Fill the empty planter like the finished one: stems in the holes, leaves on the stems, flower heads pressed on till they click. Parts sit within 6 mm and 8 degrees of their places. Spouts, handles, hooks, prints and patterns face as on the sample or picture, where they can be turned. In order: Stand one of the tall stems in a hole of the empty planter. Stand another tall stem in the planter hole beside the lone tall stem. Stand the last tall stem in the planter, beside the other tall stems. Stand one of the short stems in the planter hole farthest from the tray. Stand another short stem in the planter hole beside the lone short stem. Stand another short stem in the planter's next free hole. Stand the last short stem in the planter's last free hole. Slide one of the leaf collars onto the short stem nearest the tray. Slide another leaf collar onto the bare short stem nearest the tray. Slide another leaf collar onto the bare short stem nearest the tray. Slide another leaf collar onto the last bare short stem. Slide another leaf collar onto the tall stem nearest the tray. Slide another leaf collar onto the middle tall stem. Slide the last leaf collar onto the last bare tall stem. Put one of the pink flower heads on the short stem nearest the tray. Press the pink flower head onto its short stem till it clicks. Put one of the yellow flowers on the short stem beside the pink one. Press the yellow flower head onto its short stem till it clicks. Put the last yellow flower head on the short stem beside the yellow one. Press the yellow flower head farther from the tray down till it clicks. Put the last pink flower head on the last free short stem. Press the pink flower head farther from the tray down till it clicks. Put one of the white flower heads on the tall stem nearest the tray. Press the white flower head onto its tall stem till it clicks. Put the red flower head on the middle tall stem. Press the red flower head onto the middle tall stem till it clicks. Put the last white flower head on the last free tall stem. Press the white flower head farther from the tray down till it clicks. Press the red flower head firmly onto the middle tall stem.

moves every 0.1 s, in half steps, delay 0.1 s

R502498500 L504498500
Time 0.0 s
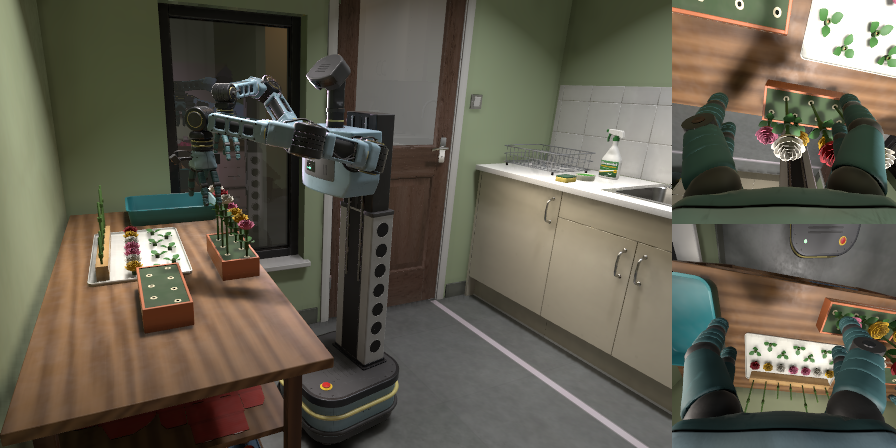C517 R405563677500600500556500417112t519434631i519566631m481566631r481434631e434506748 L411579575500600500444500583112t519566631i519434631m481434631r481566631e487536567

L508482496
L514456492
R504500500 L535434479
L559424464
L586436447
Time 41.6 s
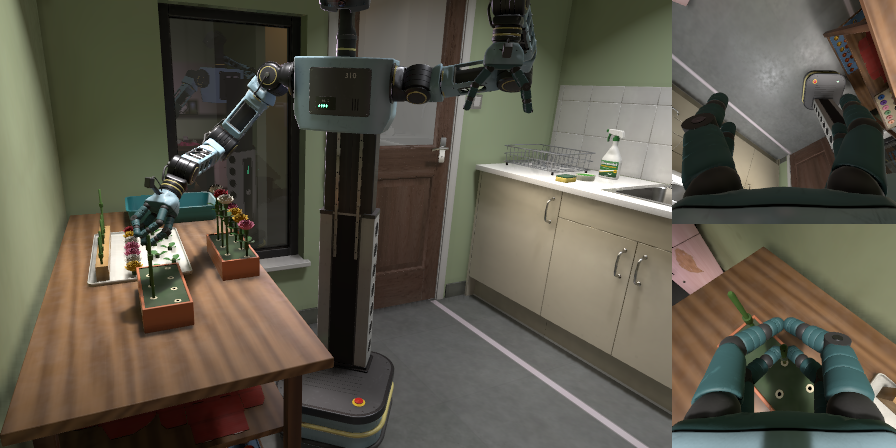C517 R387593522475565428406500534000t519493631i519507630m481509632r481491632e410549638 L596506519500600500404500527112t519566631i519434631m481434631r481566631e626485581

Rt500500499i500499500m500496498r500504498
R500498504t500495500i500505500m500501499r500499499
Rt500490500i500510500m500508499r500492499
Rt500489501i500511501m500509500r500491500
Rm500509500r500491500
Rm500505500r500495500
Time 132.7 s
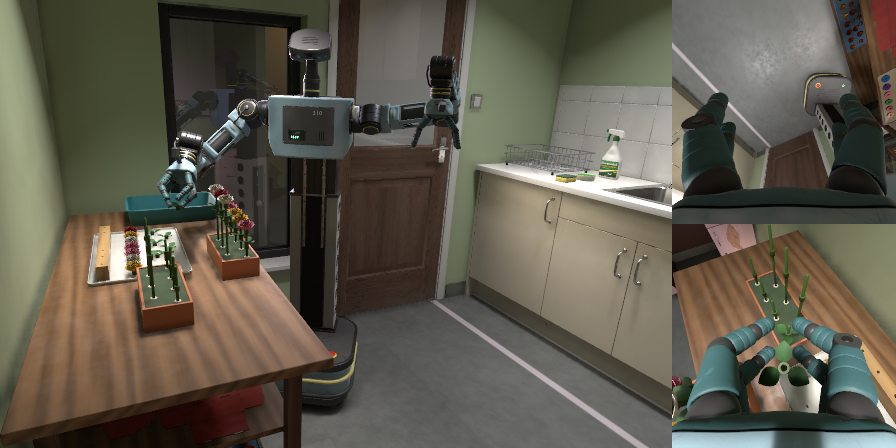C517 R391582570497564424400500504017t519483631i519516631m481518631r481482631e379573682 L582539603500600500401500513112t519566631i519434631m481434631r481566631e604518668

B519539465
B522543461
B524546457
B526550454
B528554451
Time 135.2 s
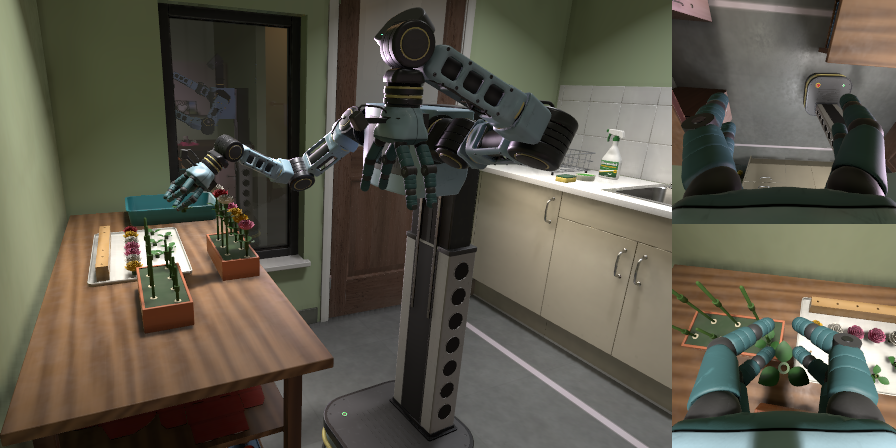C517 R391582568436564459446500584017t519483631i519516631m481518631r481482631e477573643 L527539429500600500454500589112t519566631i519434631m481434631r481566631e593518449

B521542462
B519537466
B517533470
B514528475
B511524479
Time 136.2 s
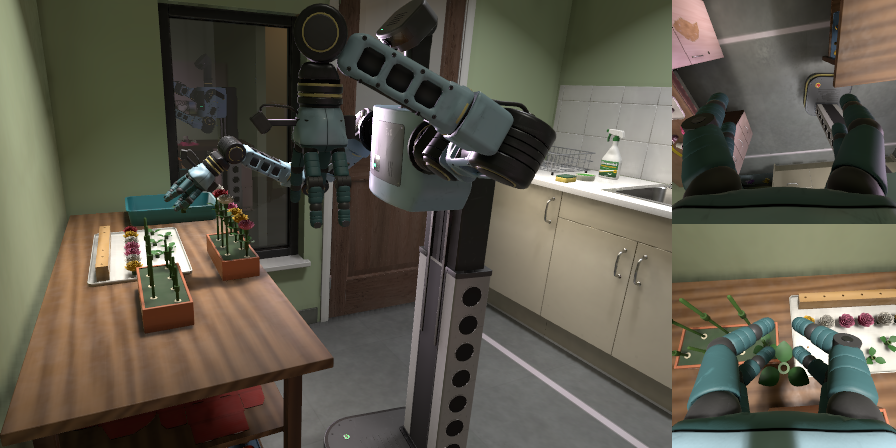C517 R391582568429564472463500593017t519483631i519516631m481518631r481482631e489573625 L498539406500600500472500596112t519566631i519434631m481434631r481566631e567518413

hold
hold
hold
R500502494
R501508466
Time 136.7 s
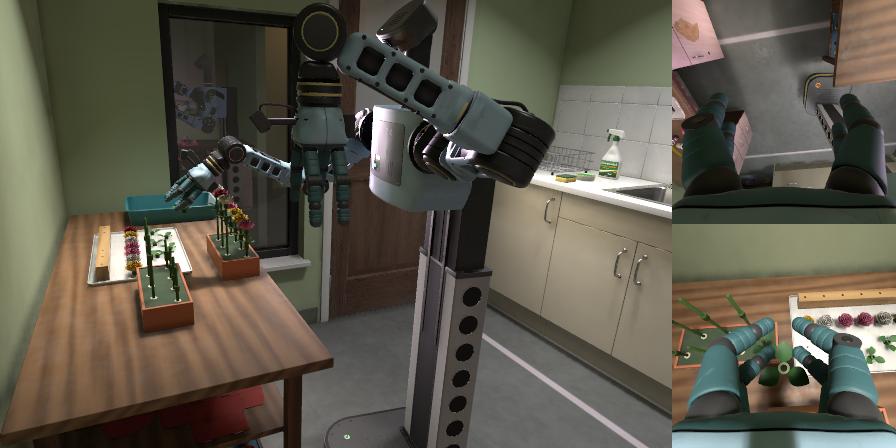C517 R391582568429564472463500593017t519483631i519516631m481518631r481482631e489573625 L498539406500600500472500596112t519566631i519434631m481434631r481566631e567518413

R504516434500498500500
R511518400500494500500
R518522380500492500500
R510532380500492502500
R497546392500492502500
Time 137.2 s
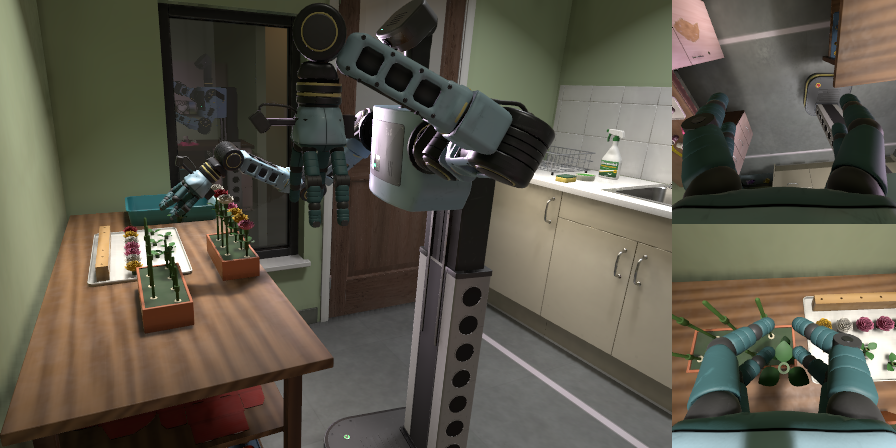C517 R392585553430565470461500592017t519483631i519516631m481518631r481482631e486576615 L498539406500600500472500596112t519566631i519434631m481434631r481566631e567518413

R486552422e488504444
R486550450
R491534478
hold
hold
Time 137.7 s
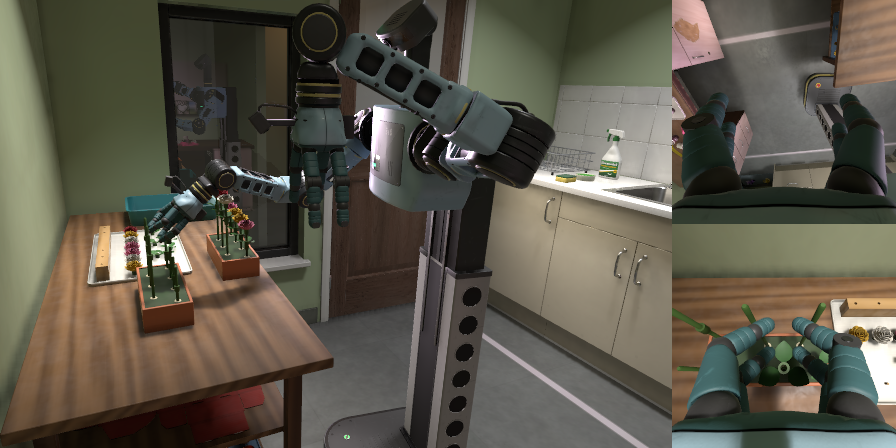C517 R390595536430564468458500591017t519483631i519516631m481518631r481482631e484578604 L498539406500600500472500596112t519566631i519434631m481434631r481566631e567518413

hold
hold
hold
hold
R502500504
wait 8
R504502506500498500500
R506504506
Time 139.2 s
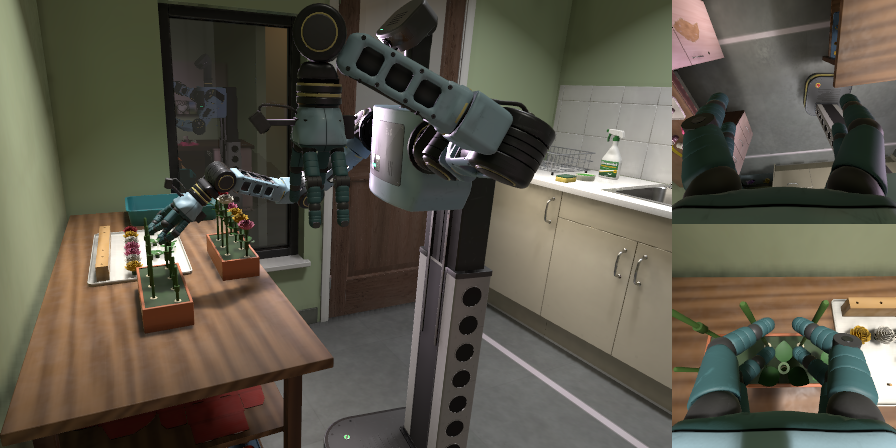C517 R390595536430564468458500591017t519483631i519516631m481518631r481482631e484578604 L498539406500600500472500596112t519566631i519434631m481434631r481566631e567518413

R506510506
R504514504
R502522504
R502528502
R502536502
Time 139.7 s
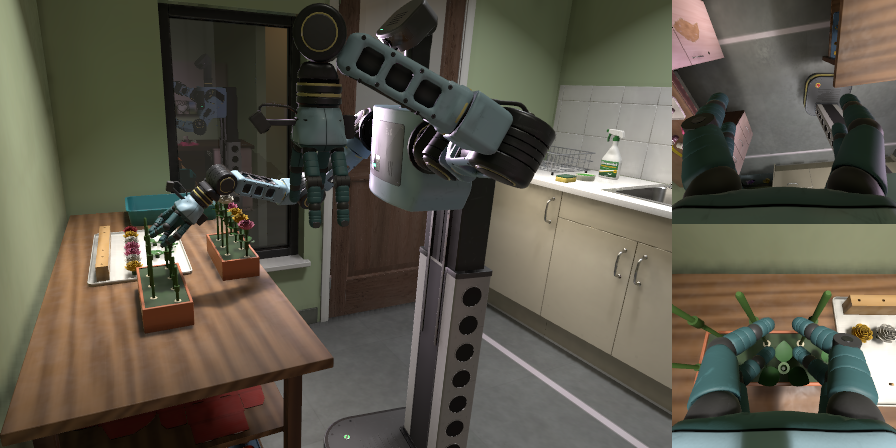C517 R391598537431564467457500590017t519483631i519516631m481518631r481482631e485579604 L498539406500600500472500596112t519566631i519434631m481434631r481566631e567518413

R502544502
R500548502
R500546502
R502532502
R502516502
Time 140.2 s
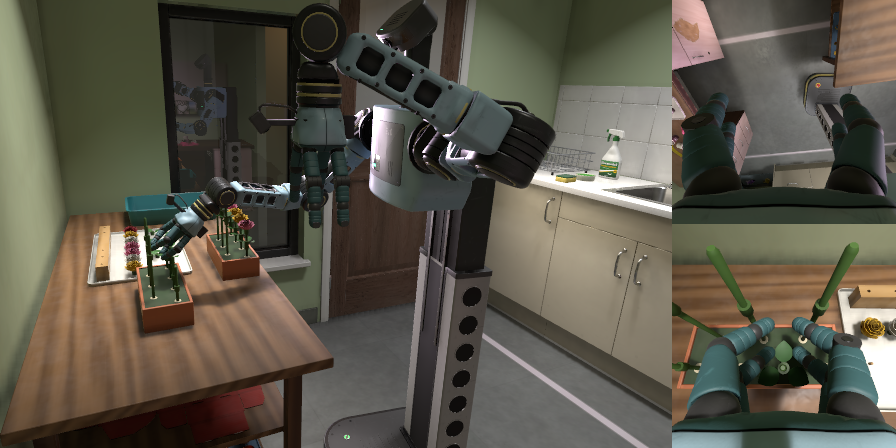C517 R391607536431564467457500590017t519483631i519516631m481518631r481482631e488581603 L498539406500600500472500596112t519566631i519434631m481434631r481566631e567518413

hold
hold
hold
hold
Rt500498500i500502500m500501500r500499500
Rt500496500i500505500m500504500r500497500
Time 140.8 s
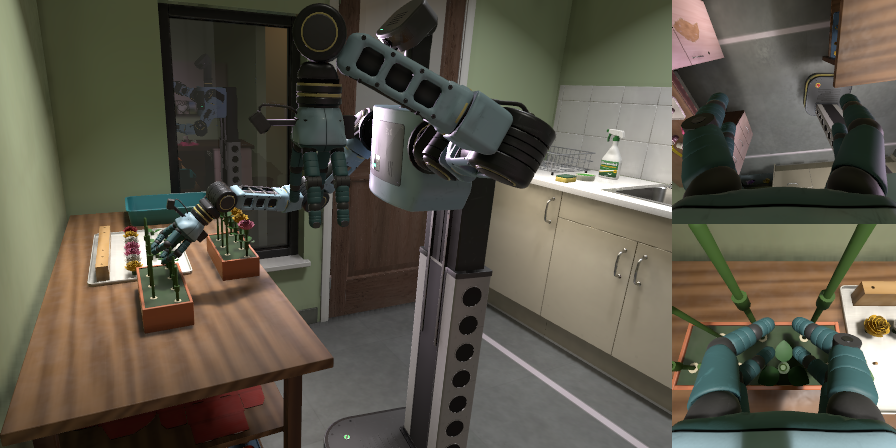C517 R391609536431564467457500590017t519483631i519516631m481518631r481482631e488581603 L498539406500600500472500596112t519566631i519434631m481434631r481566631e567518413

Rt500495500i500506500r500497500
Rm500503500r500497500
hold
hold
hold
R502484502
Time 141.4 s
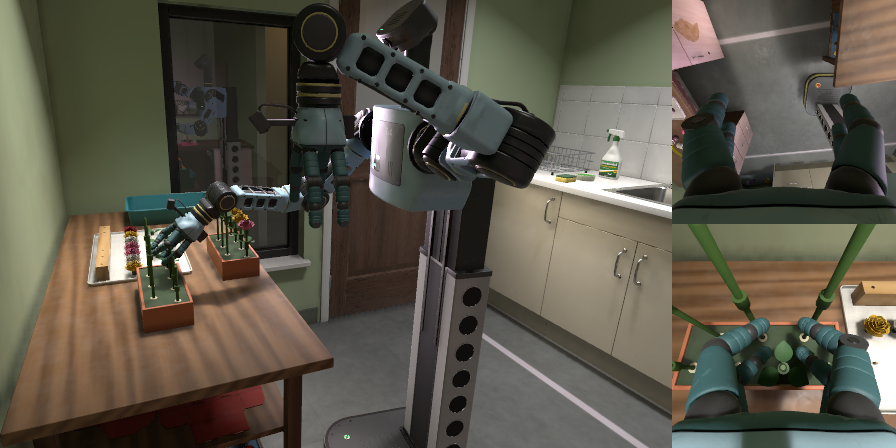C517 R391609536431564467457500590028t519478631i519522631m481522631r481478631e488581603 L498539406500600500472500596112t519566631i519434631m481434631r481566631e567518413

R502470502
R502446502e484486508
R504434506
R515430518
R529434539m500501500
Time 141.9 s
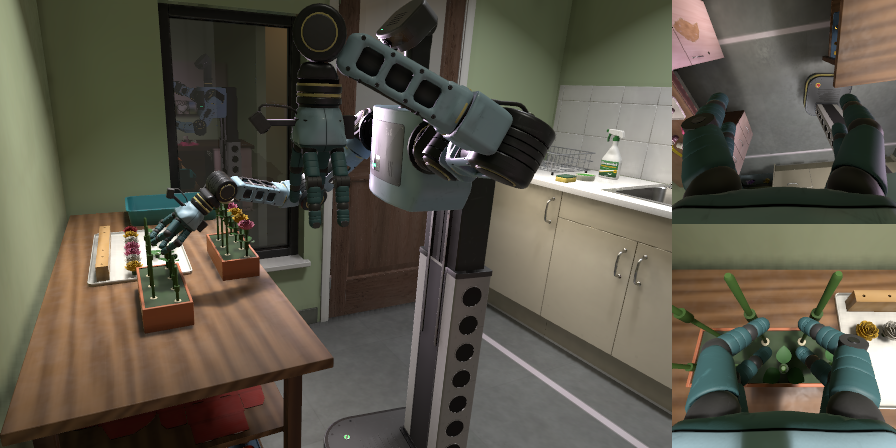C517 R391601537431564467457500590028t519478631i519522631m481522631r481478631e486580604 L498539406500600500472500596112t519566631i519434631m481434631r481566631e567518413

R538438565500502500500
R535436589500504500500
R511436602500506500500
R485438608500506500500
R465452607500506498500e494466552
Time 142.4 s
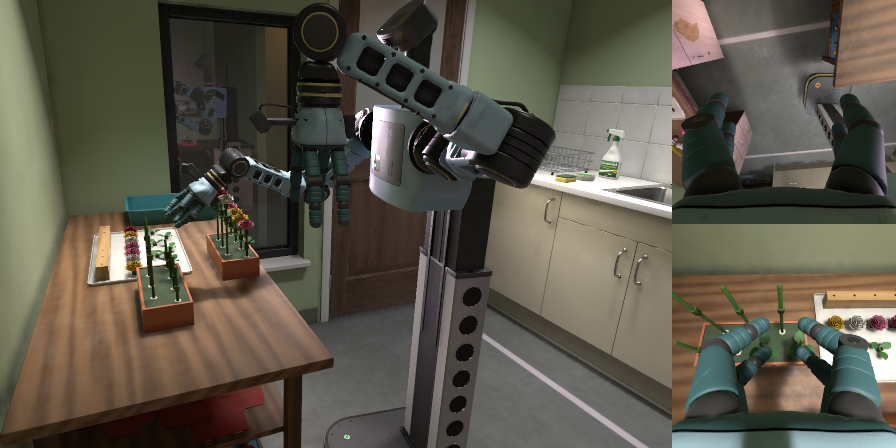C517 R396587552430564469459500591028t519478631i519522631m481522631r481478631e489578616 L498539406500600500472500596112t519566631i519434631m481434631r481566631e567518413

R463466605500506500500
R471482589
R484492572
R495498544
hold
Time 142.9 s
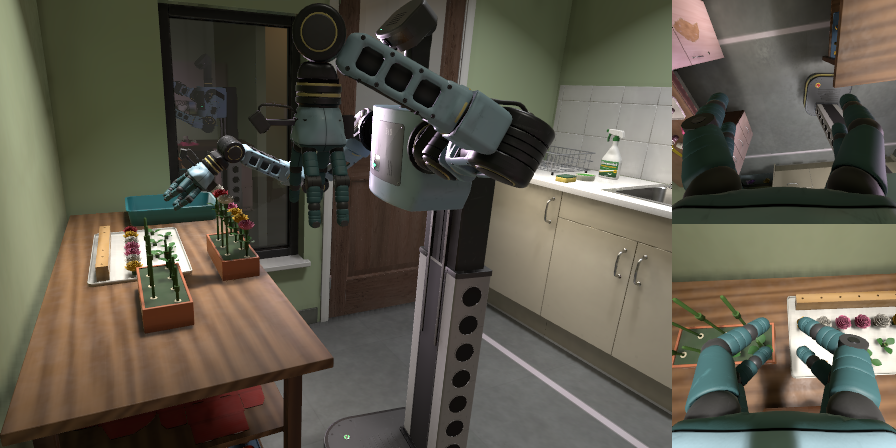C517 R390581572429564471462500592028t519478631i519522631m481522631r481478631e489572626 L498539406500600500472500596112t519566631i519434631m481434631r481566631e567517413

hold
hold
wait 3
R502498500
hold
hold
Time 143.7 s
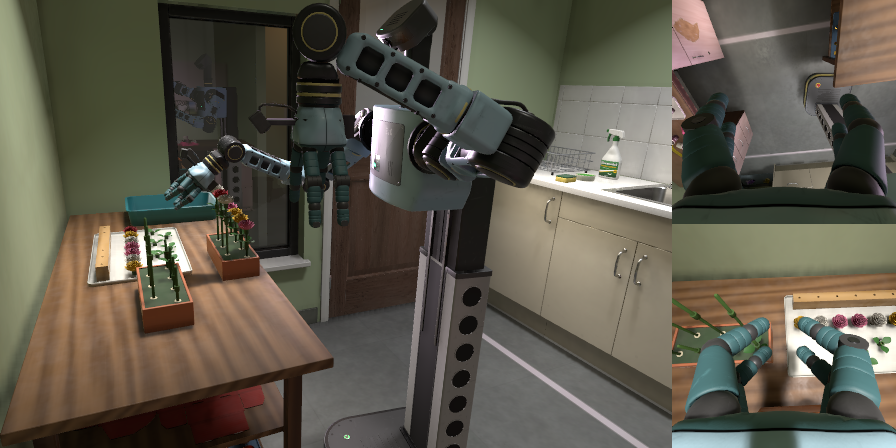C517 R389581573429564471462500593028t519478631i519522631m481522631r481478631e490572627 L498539406500600500472500596112t519566631i519434631m481434631r481566631e567517413

hold
B500499500
B502493503
R502500502 B505481509
B509467515
B512454520
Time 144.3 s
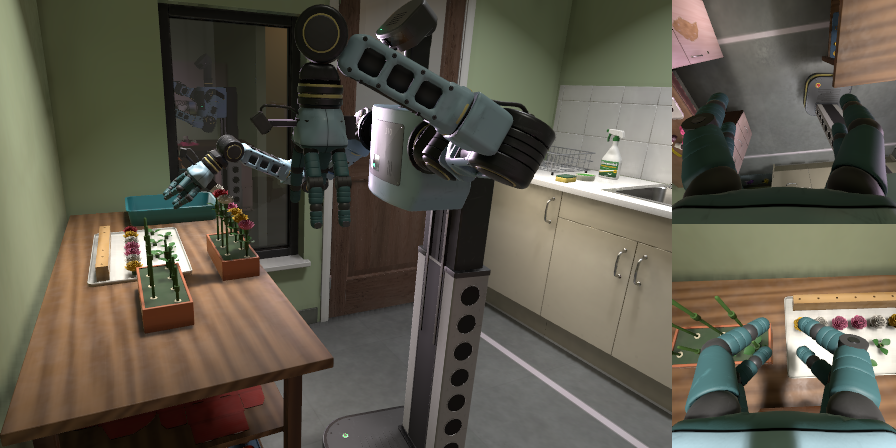C517 R388581573429564470461499592028t519478631i519522631m481522631r481478631e487572629 L499539407500600500471500596112t519566631i519434631m481434631r481566631e566517416

B515445523
B516440526
B517439527
R504496496500500500500 B516441526
B515447524
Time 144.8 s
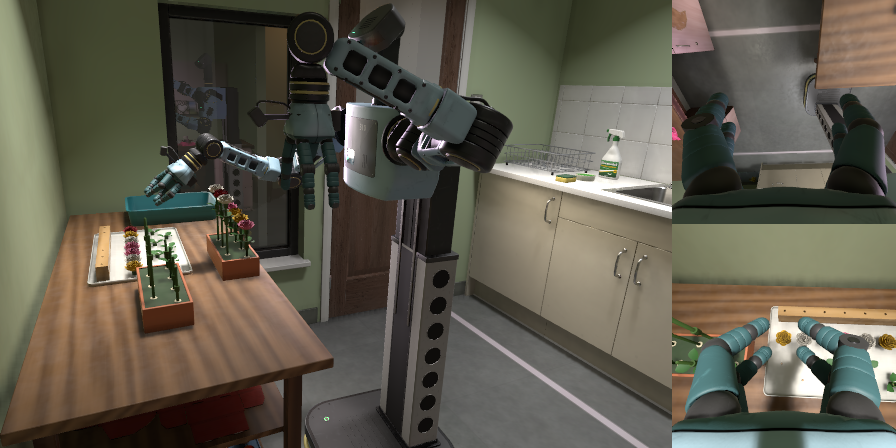C517 R369582584432564464453500588028t519478631i519522631m481522631r481478631e464572647 L494538428500600500463500593112t519566631i519434631m481434631r481566631e561517441

B512456520
B509467515
B505480508
hold
R508496494
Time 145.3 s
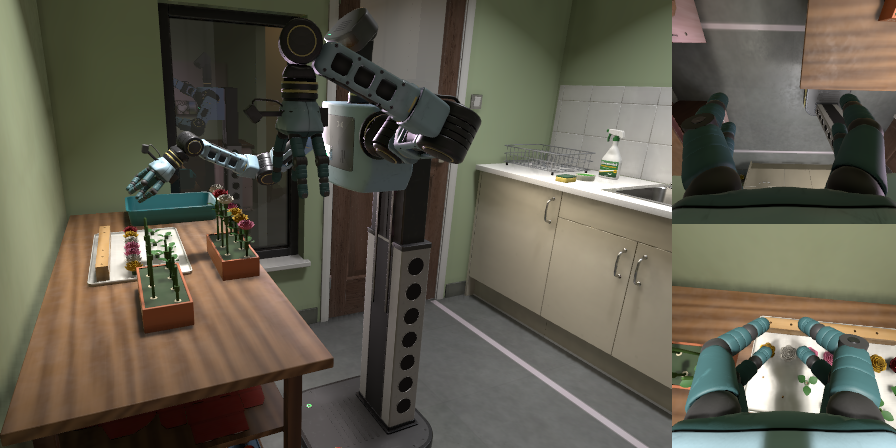C517 R355582590435564460448501585028t519478631i519522631m481522631r481478631e446572658 L489538442500600500457501590112t519566631i519434631m481434631r481566631e556518459

hold
hold
hold
hold
hold
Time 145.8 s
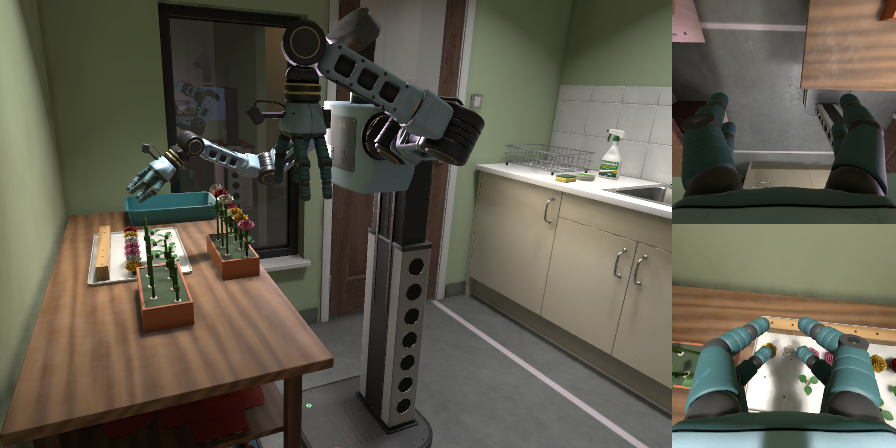C517 R356581588435564460448500585028t519478631i519522631m481522631r481478631e446572658 L490539441500600500457500590112t519566631i519434631m481434631r481566631e556517459

hold
hold
R497514530
R490530562500502500500
R485548594
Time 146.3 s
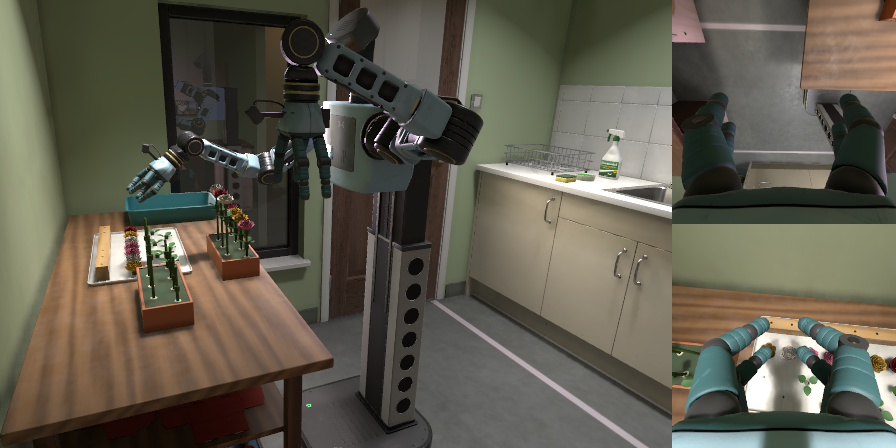C517 R356582590435564460448500585028t519478631i519522631m481522631r481478631e447572659 L490539441500600500457500590112t519566631i519434631m481434631r481566631e556517459

R485554610500504500500
R482558616500506500500
R482560616500508500500
R482560616500508500500
R482562616500508500500e527486537
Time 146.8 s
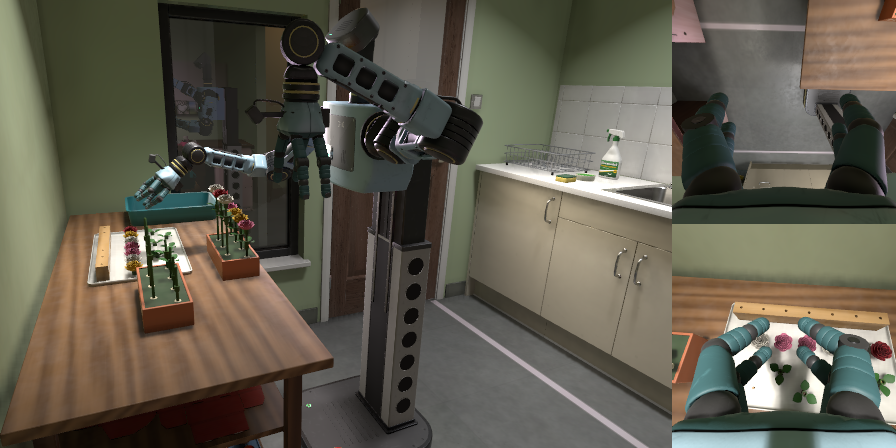C517 R352594612434564462450500587028t519478631i519522631m481522631r481478631e454571670 L490539442500600500457500590112t519566631i519434631m481434631r481566631e556517459

R482562616500508500500
R482562616502508500500
R482564616502508500500
R485566612502508500500
R485570604500508500500
